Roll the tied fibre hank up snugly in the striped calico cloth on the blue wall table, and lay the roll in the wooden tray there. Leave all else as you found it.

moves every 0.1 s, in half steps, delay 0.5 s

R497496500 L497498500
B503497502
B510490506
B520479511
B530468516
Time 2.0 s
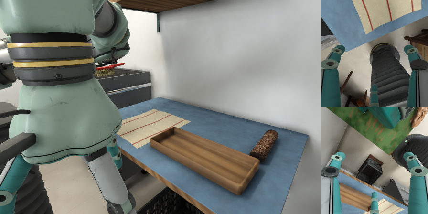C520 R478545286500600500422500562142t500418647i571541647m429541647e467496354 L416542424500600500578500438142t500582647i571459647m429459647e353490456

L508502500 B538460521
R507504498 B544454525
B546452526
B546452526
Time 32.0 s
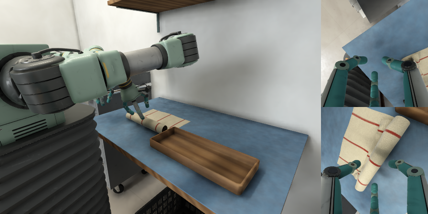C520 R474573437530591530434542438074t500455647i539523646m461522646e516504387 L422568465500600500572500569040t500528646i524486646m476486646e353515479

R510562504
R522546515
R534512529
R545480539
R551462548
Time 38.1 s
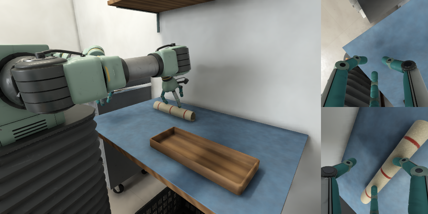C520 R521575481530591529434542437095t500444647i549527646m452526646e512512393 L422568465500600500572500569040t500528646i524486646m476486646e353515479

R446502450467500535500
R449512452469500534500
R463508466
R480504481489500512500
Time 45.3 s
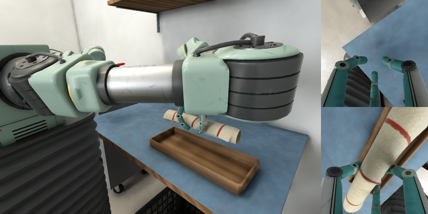C520 R529567379510599510430515430049t500460647i521519644m478520644e530513305 L422568465500600500572500569040t500528646i524486646m476486646e353515479

R497496500
hold
hold
hold
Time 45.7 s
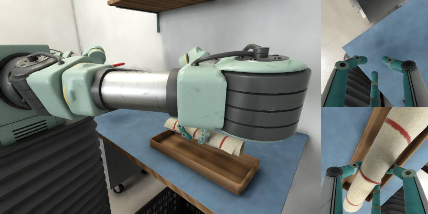C520 R530572375510599510430514430049t500460647i521519644m478520644e527516299 L422568465500600500572500569040t500528646i524486646m476486646e353515479

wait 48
R497514497e501492501
R497530497
R496548496
R494556497
R494552497
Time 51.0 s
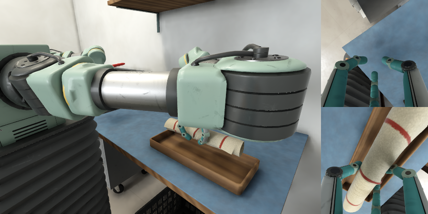C520 R530572375510599510430514430049t500460647i521519644m478520644e527516299 L422568465500600500572500569040t500528646i524486646m476486646e353515479

R494544497
R494534495
R494526495
R496516496
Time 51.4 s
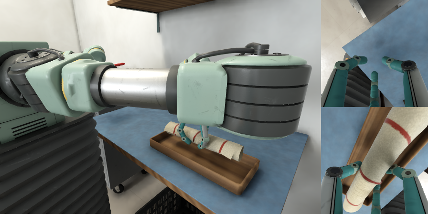C520 R529577374510599510430514430049t500460647i521519644m478520644e527515298 L422568465500600500572500569040t500528646i524486646m476486646e353515479

hold
R496500499
hold
hold
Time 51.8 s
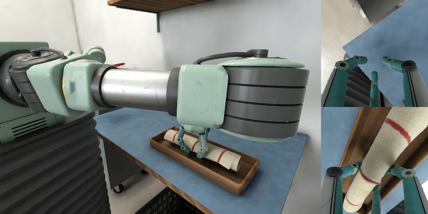C520 R529585374510599510430514430049t500460647i521519644m478520644e528516299 L422568465500600500572500569040t500528646i524486646m476486646e353515479

hold
hold
hold
R499496501
R499496504
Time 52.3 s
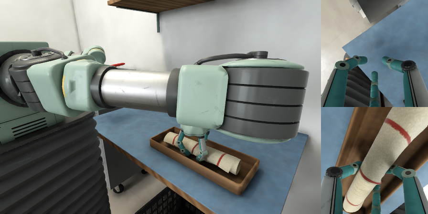C520 R529587374510599510430514430049t500460647i521519644m478520644e527517299 L422568465500600500572500569040t500528646i524486646m476486646e353515479

hold
hold
hold
hold
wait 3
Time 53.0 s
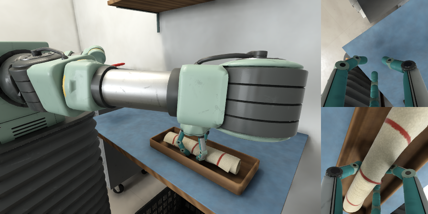C520 R529587374510599510430514430049t500460647i521519644m478520644e528517299 L422568465500600500572500569040t500528646i524486646m476486646e353515479

hold
R497494497t500521495
R496494496t500513497i498492499m502491498
Rt500499500i513501502m488500502
R494494495t500489500i523506503m478506502
Rt500488500i524507502m476507502
R493492496t500488499i520508500m480507500
Rt500496500i508504500m492503500
R494490497i501501500m499501500
R496474496m502499500
R497450497t500501500
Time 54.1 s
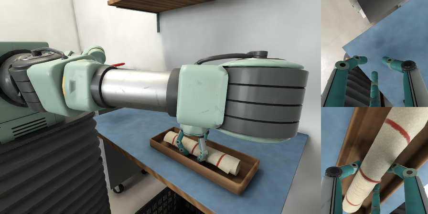C520 R528587374510599510430514430062t500457647i530520646m470521646e528517299 L422568465500600500572500569040t500528646i524486646m476486646e353515479

R497424497
R497406500
R497398500
R499392501
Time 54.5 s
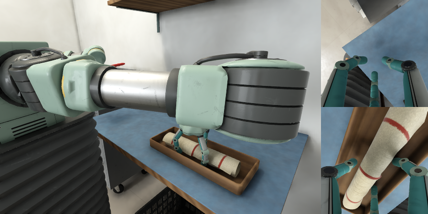C520 R528586373510599510430514430092t500447647i548527647m453527647e527517298 L422568465500600500572500569040t500528646i524486646m476486646e353515479

R500388503
R502384504
R502396504
R502414504
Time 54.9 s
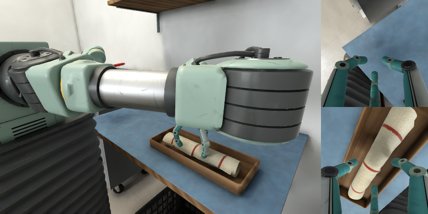C520 R528577373510599510430514430089t500448647i546526647m454526647e527516297 L422568465500600500572500569040t500528646i524486646m476486646e353515479

R500444503
hold
hold
hold
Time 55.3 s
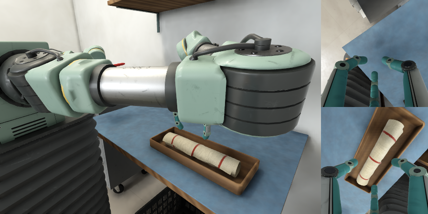C520 R528560374510599510430514430089t500448647i546526647m454526647e527513298 L422568465500600500572500569040t500528646i524486646m476486646e353515479

hold
hold
hold
hold
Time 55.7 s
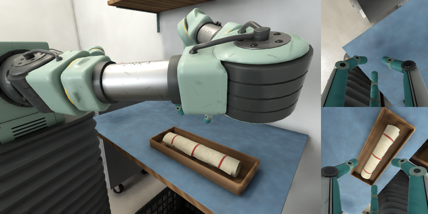C520 R529550374510599510430514430089t500448647i546526647m454526647e528510301 L422568465500600500572500569040t500528646i524486646m476486646e353515479

hold
hold
hold
hold
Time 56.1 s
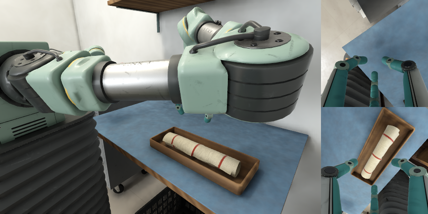C520 R529549374510599510430514430089t500448647i546526647m454526647e528510301 L422568465500600500572500569040t500528646i524486646m476486646e353515479

hold
hold
hold
hold
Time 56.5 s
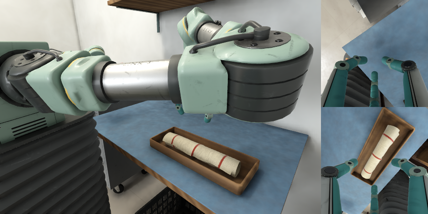C520 R529549374510599510430514430089t500448647i546526647m454526647e528510301 L422568465500600500572500569040t500528646i524486646m476486646e353515479

done
